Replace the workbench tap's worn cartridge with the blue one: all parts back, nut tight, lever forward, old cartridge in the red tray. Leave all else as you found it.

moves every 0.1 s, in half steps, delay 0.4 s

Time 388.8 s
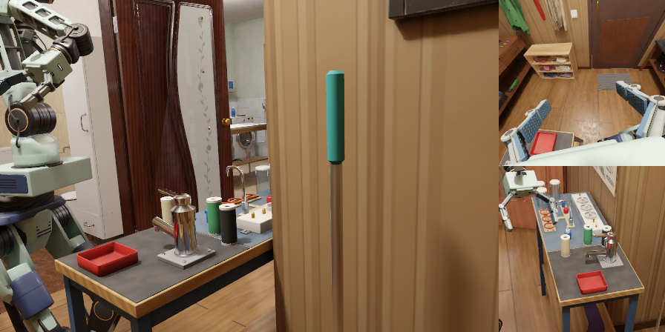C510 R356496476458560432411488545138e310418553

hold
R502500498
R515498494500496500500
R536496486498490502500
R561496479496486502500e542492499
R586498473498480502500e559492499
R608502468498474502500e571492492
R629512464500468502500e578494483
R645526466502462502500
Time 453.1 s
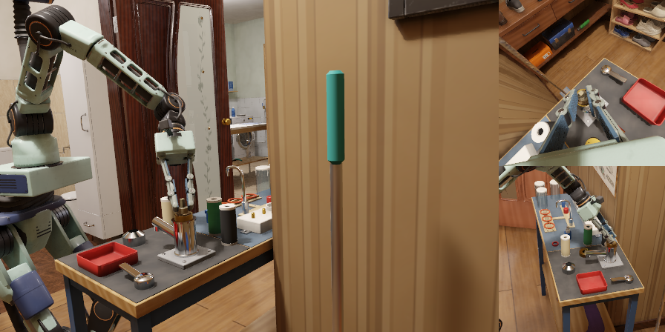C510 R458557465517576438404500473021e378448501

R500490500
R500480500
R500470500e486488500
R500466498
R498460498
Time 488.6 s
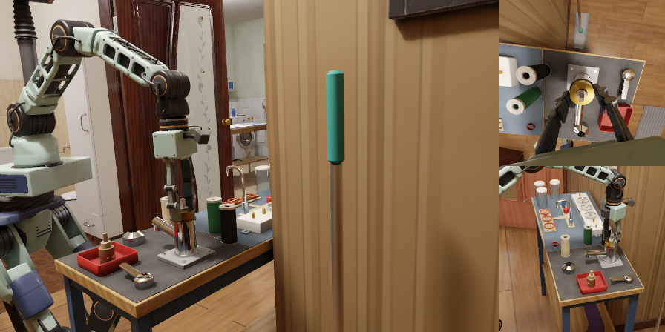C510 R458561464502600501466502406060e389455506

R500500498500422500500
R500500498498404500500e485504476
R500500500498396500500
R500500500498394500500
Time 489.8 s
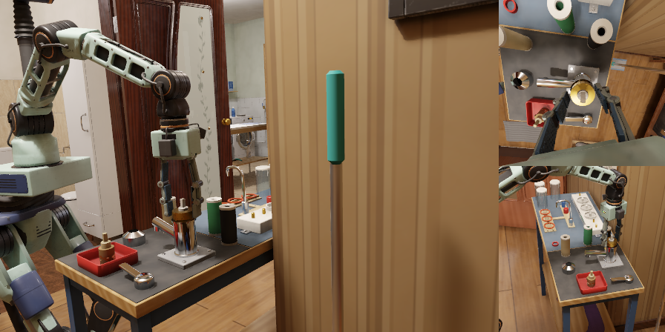C510 R459560463501600501599499488060e382458495

R500500500498392500500
R502500502500392500500
R500500500500390500500e487518476
R500500500498392500500
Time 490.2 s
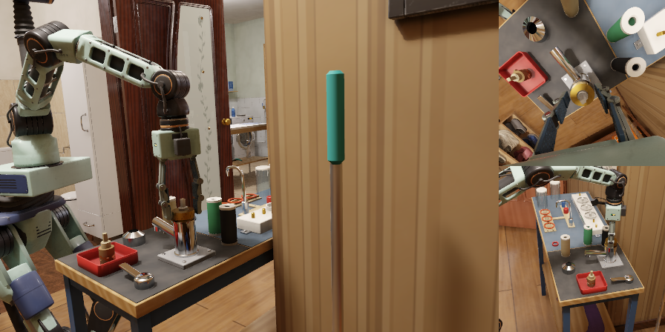C510 R459560463502600501576498565060e379461491

R500502500498392500500
R500500500500392500500
R500500500500390500500e490520479
R500500500498394500500
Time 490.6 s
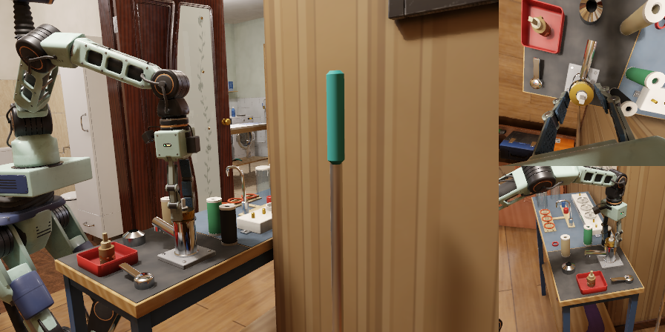C510 R459560464502600501502499600060e377464487

R500500500498390500500
R502500500498390500500e492522483
R500500500498398500500
R500502500500412500500
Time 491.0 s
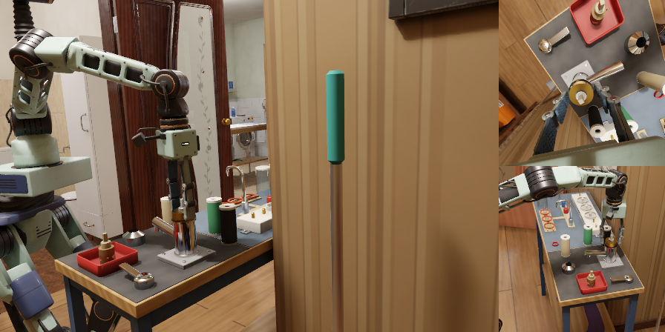C510 R459560464502600502428500570060e375467483

R500500500500436500500
R500500498500472500500
R500500500
hold
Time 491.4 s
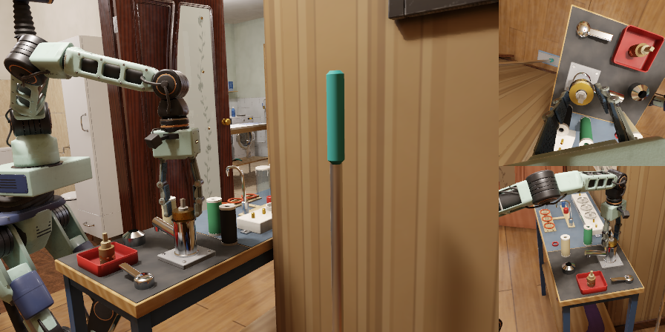C510 R459560464501600502400501500060e373471480

R500500502500502500479
R500500500
hold
hold
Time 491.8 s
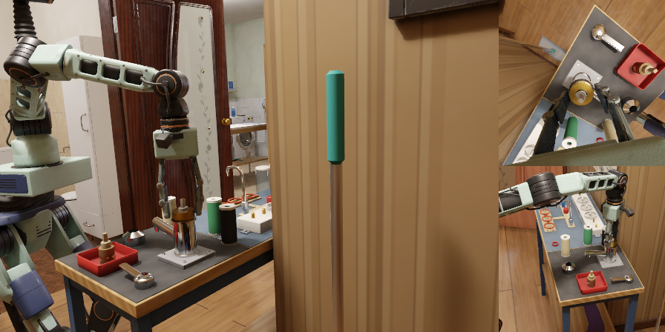C510 R459560464501600502401502487060e373472479

hold
hold
hold
hold
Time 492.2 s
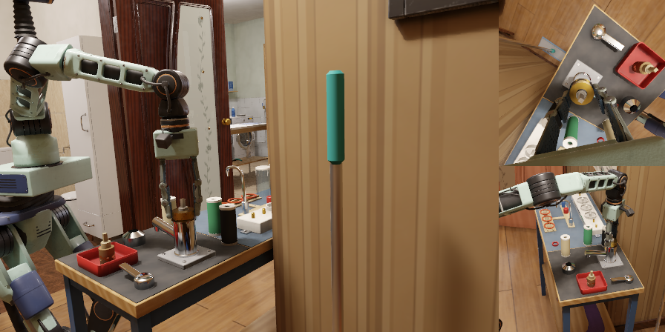C510 R459560464501600502401502488051e373472479

R500500500500532500500
R500500500500568500500
R500500500500592500500e503488508
R498500500500604500500
R498500500502608500500
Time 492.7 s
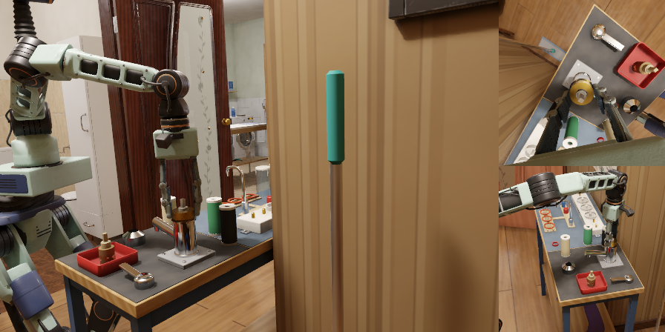C510 R459560464502600502400502497050e373471480

R498500500502608500500
R498500500502610500500
R496500502502608502500e508486515
R496500502502608502500
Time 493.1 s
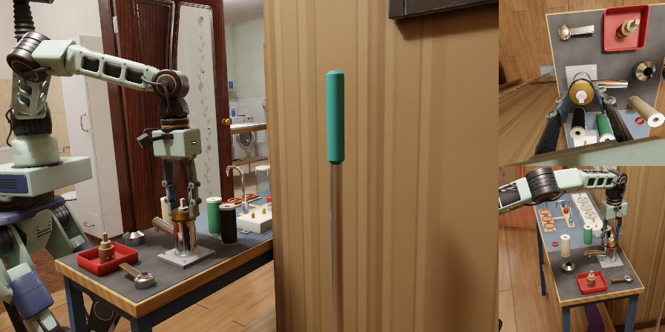C510 R459560464502600502426500567050e375468483

R496500502504608502500
R496500502504610502500
R496500504504608502500e512490517
R496500504504610500500
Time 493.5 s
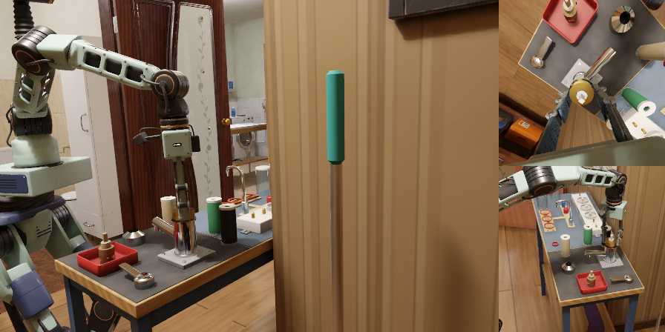C510 R459560463503600501499499600050e376464486

R498500504504608500500
R498500504504608500500
R498500504504610500500e510490517
R498500504502610500500
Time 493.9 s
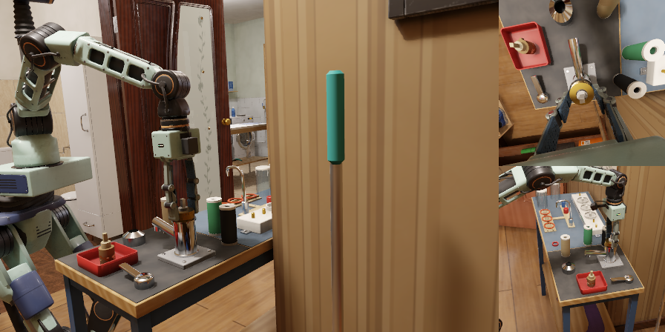C510 R459560463502600501574498567050e379461491

R498500504502610500500
R498500504502610500500
R500500504502610500500e510492519
R500500504502610500500
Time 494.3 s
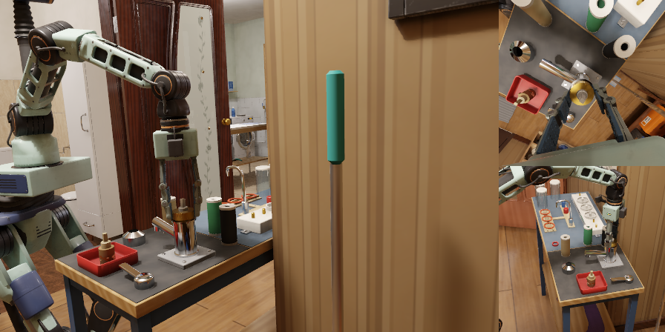C510 R459561463502600501600499491050e382458495

R500500504502608500500
R500500504502610502500
R500500504504608502500
R500500504504596500500e510500515
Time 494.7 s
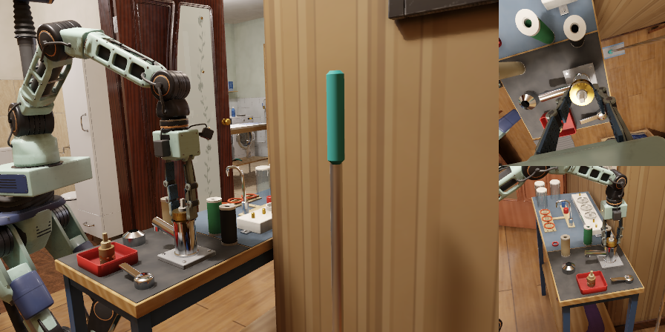C510 R459561463502600501560500420050e385456500

R500500504502578500500
R500500504502546500500
R500500504502516500500
hold
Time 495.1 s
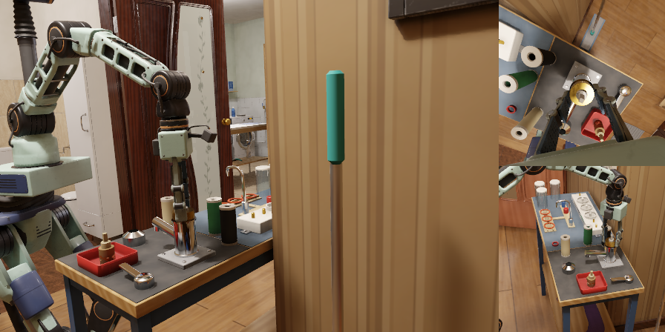C510 R459561463502600501493501400050e388456504

hold
R500500504502498500510
hold
hold
